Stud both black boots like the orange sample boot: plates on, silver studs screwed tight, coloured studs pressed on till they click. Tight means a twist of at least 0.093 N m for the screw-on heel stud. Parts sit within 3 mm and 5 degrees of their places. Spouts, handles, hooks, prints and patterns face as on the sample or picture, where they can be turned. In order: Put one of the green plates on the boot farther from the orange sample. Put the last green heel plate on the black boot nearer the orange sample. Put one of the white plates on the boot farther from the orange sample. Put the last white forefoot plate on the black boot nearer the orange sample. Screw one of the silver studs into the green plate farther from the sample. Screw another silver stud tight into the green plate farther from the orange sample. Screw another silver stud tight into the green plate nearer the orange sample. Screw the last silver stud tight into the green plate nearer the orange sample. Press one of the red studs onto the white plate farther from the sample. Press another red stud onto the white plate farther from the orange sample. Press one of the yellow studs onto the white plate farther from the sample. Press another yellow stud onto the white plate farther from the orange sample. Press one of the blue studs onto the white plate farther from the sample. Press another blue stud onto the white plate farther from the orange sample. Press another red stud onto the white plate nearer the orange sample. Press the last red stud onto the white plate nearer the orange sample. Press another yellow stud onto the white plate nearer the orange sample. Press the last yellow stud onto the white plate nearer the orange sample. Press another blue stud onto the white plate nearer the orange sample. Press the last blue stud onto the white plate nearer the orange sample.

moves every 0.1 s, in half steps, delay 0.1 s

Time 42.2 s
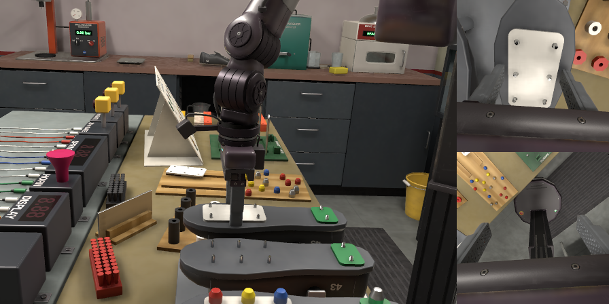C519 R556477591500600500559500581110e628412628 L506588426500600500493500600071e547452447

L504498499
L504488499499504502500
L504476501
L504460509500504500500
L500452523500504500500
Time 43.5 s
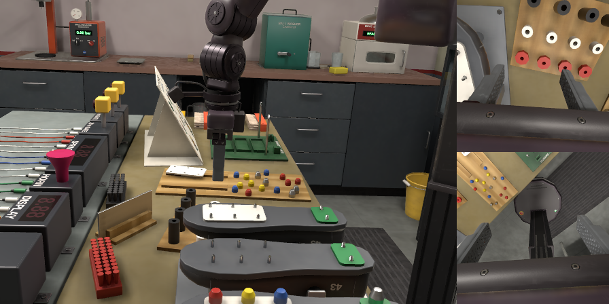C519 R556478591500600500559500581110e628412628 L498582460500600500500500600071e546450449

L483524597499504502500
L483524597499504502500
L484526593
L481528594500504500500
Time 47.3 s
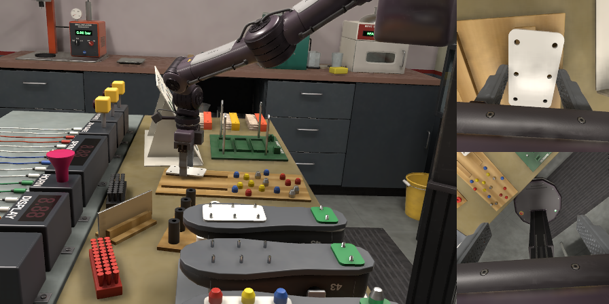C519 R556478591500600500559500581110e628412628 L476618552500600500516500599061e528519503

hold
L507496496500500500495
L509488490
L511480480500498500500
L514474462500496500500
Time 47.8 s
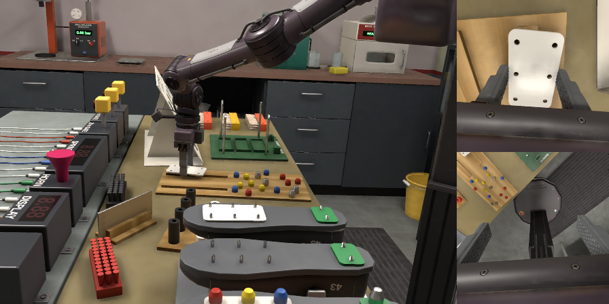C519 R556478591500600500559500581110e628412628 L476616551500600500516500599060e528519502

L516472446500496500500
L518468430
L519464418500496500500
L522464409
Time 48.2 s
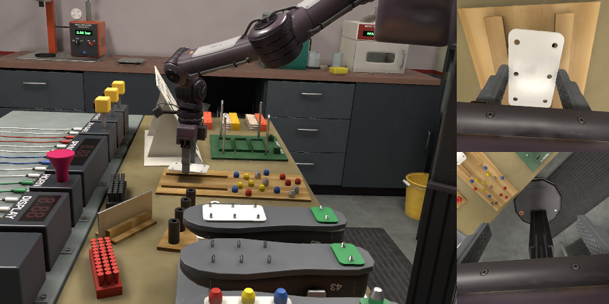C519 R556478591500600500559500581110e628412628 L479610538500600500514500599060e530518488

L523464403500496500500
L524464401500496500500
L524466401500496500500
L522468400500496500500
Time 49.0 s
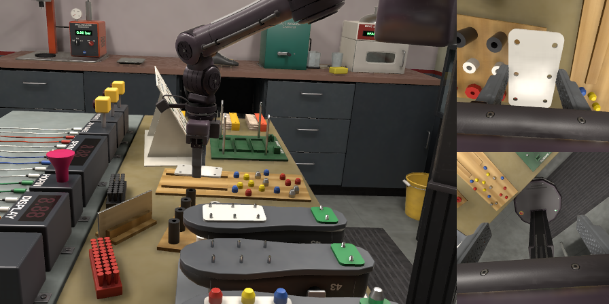C519 R556478591500600500559500581110e628412628 L488595494500600501508499600060e540494451

L523470396499496502500
L521470396
L521472396499496502500e509438498
L521474398
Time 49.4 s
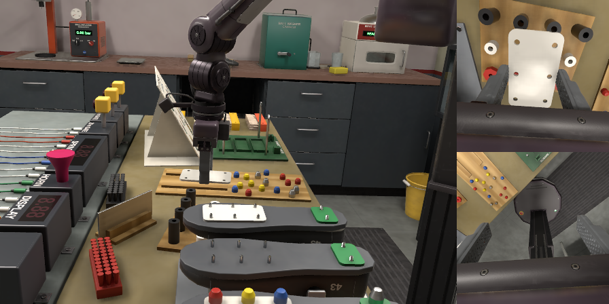C519 R557478591500600500559500581110e628412628 L493590471500600500505500600060e542467447

L521476398499498502500
L526478395498496499500
L525480397
L523482396499498502500
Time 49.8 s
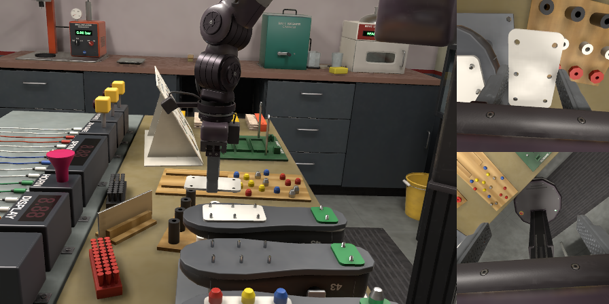C519 R557478591500600500559500581110e628412628 L497584448500600500502500600060e546453447

L523482396499496502500
L525484397498496499500
L525488397498498499500
L525492397500498500500
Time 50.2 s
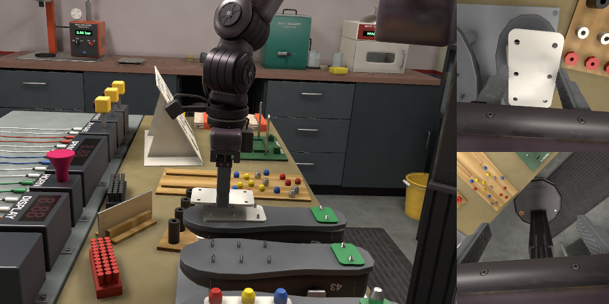C519 R557478591500600500559500581110e628412628 L501581425500600500499500600060e548449447

L525496397500496500500
L522500407
L521504419498498501500
L519510437498498501500
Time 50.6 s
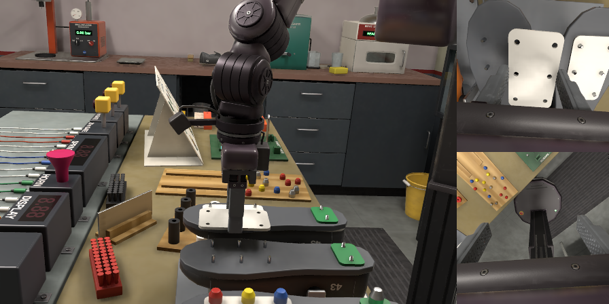C519 R556478591500600500559500581110e628412629 L506580403500600501497499600060e549453445

L514516454498496499500
L509516473
L507514487
L505508497499500502500
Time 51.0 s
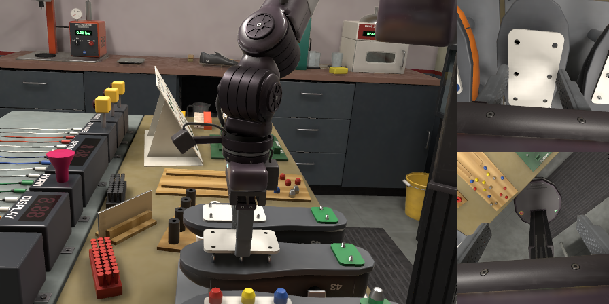C519 R556478591500600500559500581110e628412629 L508584394500600500495500600060e548460444

hold
hold
hold
L504502499
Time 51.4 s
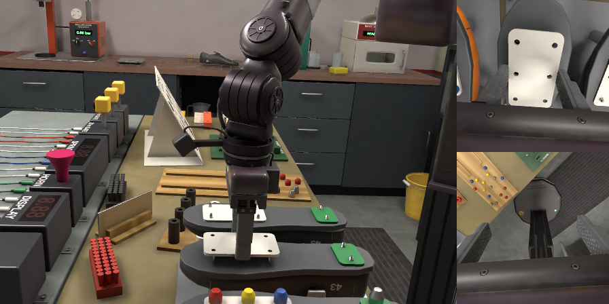C519 R557478591500600500559500581110e628412629 L508584394499600500494500600060e548461444

L504506499
L506508502
L504510501
L504514501
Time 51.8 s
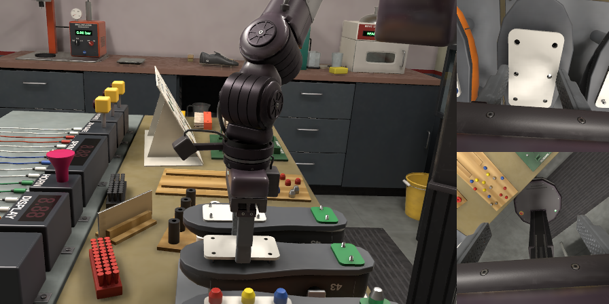C519 R556478591500600500559500581110e628412629 L508586393500600500494500600060e548462443

L506518502
hold
hold
hold
L504504499500500500511
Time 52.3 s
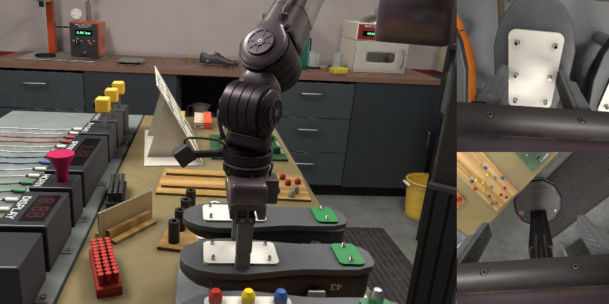C519 R557478591500600500559500581110e628412629 L508588394500600500494500600060e547465443

hold
hold
hold
hold
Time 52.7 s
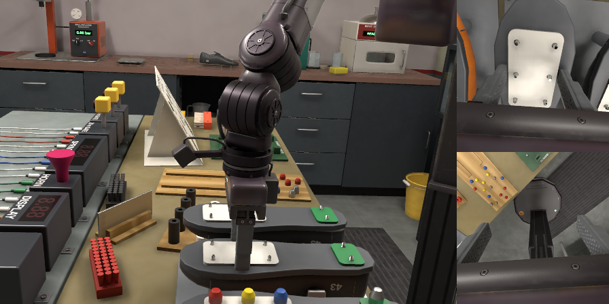C519 R557478591500600500559500581110e628412628 L508588394500600500494500600071e547465443

hold
L506500500500502500500
L506490500500506500500
L506474500500512500460
L504454501500518500460
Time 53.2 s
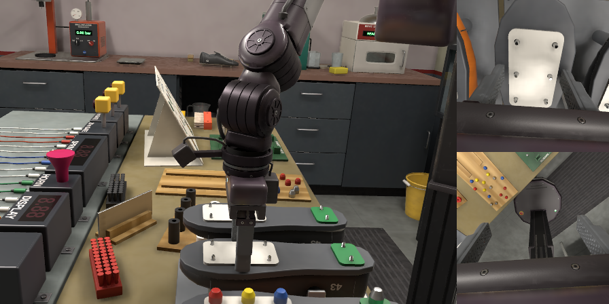C519 R556478591500600500559500581110e628412628 L508588393500600500496500600071e547464443

L505440505500520500460
L509422506500522500462
L508410510500522500500
L510406523500522500500e499440529
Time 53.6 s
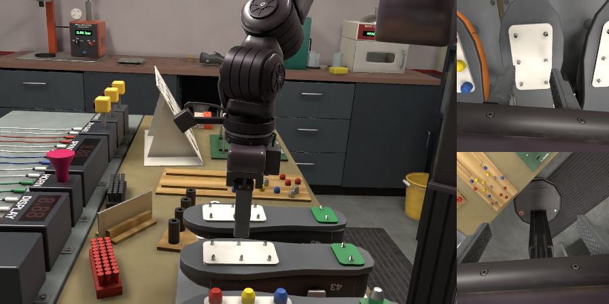C519 R557478591500600500559500581110e628412629 L508574394500600500510500599037e550453445

L516408539500522500500e496434538
L524430564500522500500
L531454585500522500500
L535478596500522500500
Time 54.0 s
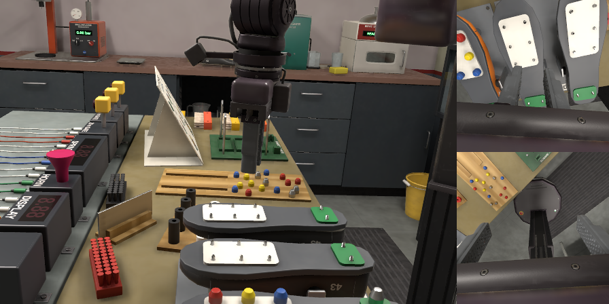C519 R556478591500600500559500581110e628412628 L511555403499600500527500596027e553434453

L536498600502522501500
L538514599502522499500e486484529
L537522596501520498500
L535526596500520500500
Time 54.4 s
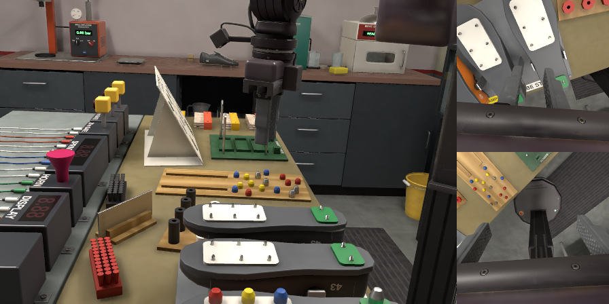C519 R557478591500600500559500581110e628412628 L518554425499600500543500590027e556422463

L535528596500522500500
L537532596500522500500
L537536595500522500500e470516504
L535538594502522501500e463524501
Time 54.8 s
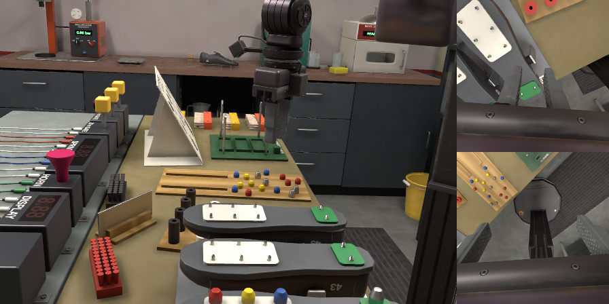C519 R556478591500600500559500581110e628412628 L525560447500600500557500582027e555420467

L535542594502522501500e462532494
L534544592500520500500e459540489
L534544590500520500500
L534546590500522500500
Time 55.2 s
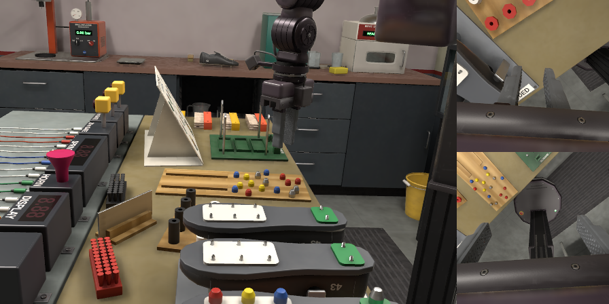C519 R557478591500600500559500581110e628412628 L531569468500600500570500572027e549424467

L534548590500522500500
L532550589500522500500
L531552585500522500500e457604468
L529552578500520500500e468616463
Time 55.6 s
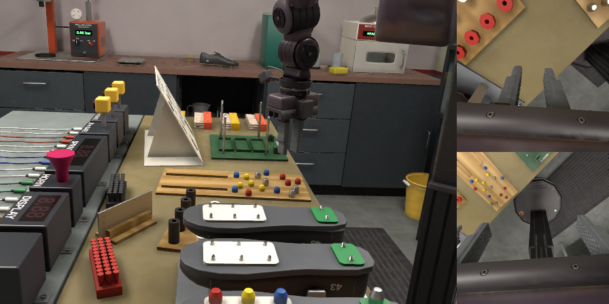C519 R557478591500600500559500581110e628412628 L538580488500600500581500559027e540439461

L527550571500518500500
L523544562502514501500
L517536546501510502500
L514532535499510502500
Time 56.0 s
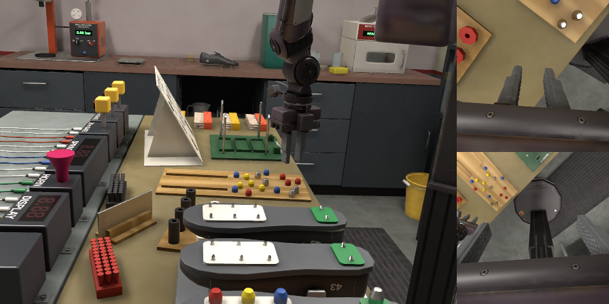C519 R556478591500600500559500581110e628412628 L543590504500600500588500547027e538467451

L516532533500510500500
L517536538500510500500e551618495
L517548544500516500500
L517558546500520500500
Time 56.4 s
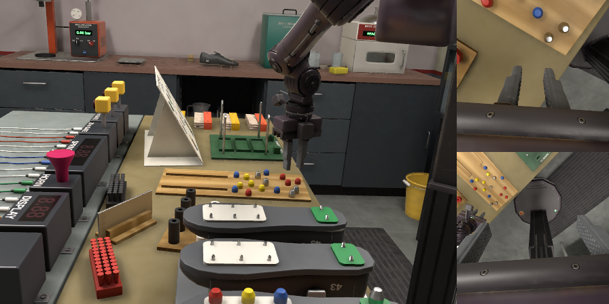C519 R557477591500600500559500581110e628412628 L545598512500600500592500540027e551496444

L516558535500522500500
L511548521500520500500
L508532508499514502500
L505520503499510502500
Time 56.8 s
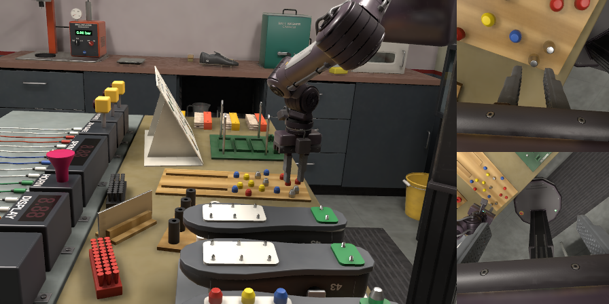C519 R556478591500600500559500581110e628412628 L547610519500600500597500525027e557512449

hold
hold
hold
hold
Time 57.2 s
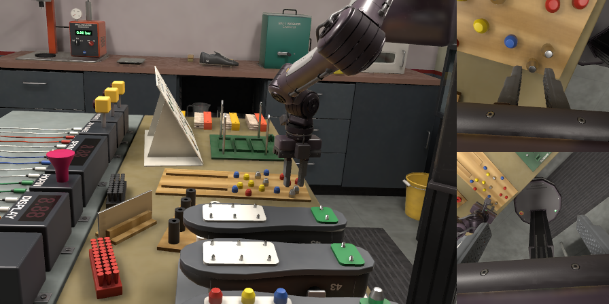C519 R557478591500600500559500581110e628412628 L548612520500600500598500521027e557514449

hold
L502502499
hold
hold
L502504501
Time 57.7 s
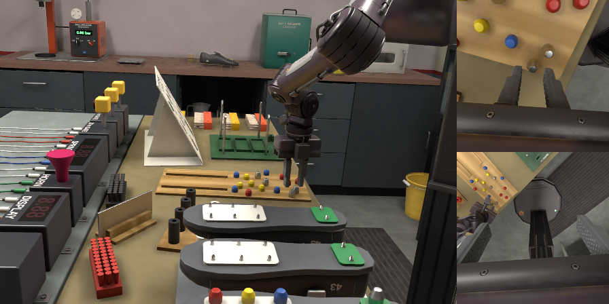C519 R557478591500600500559500581110e628412628 L548612520500600500598500521027e557514449

L502512501
L502520501
L502528499502500501500
L504532499
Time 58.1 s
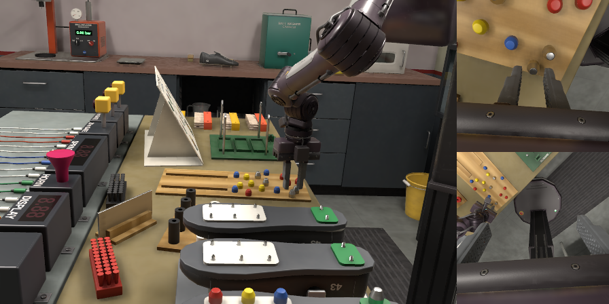C519 R557478591500600500559500581110e628412628 L547614520500600500598500521027e558515450

L504526499500500500500
L502516501
hold
hold
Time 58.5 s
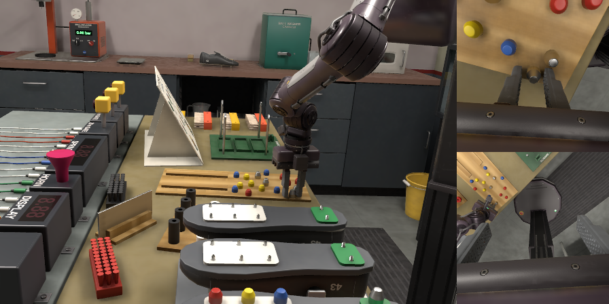C519 R557478591500600500559500581110e628412628 L547620520500600500598500521027e559516450

L504502501500500500473
hold
hold
hold
hold
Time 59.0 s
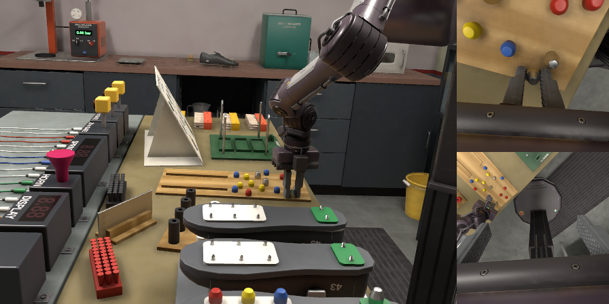C519 R557478591500600500559500581110e628412628 L547620520500600500598500521017e559517450

hold
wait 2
L503492497500492500500
L503484490500482500500
L503478480500474500500
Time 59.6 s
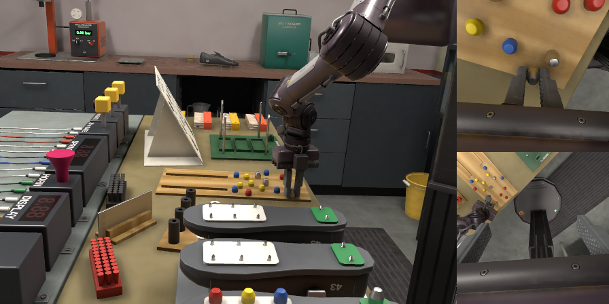C519 R556478591500600500559500581110e628412628 L547618519500600500597500526017e559516450

L503474466499468502500
L502468453499466502500
L500466444500466500500
L500466436500466500500
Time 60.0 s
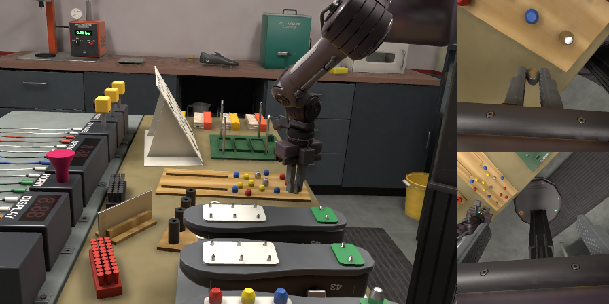C519 R557478591500600500559500581110e628412628 L547612511500600500588500548017e558507445

L499466432500468500500
L500470438500470500500
L502474447500472500500e407378562
L503472443500472500500e423384571
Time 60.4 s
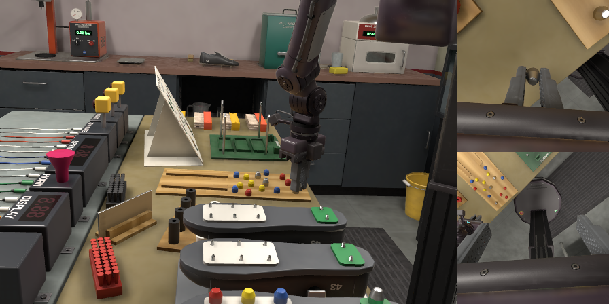C519 R557478591500600500559500581110e628412628 L547605497500600500573500568017e544480445

L501468432500468500500
L498468427499466502500
L501470426499468502500
L501472426502468501500
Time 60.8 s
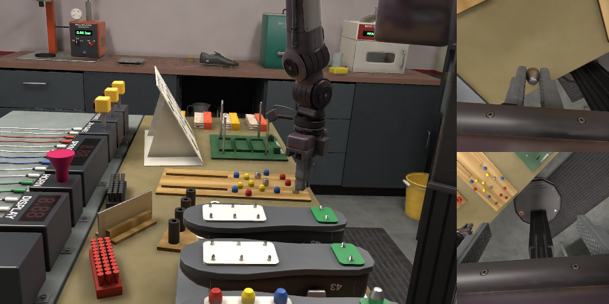C519 R556478591500600500559500581110e628412628 L546597482500600500554500584017e532458459

L503472426502466501500
L500474428500466500500
L500474430500468500500e502472517
L502474428500466500500e500478515
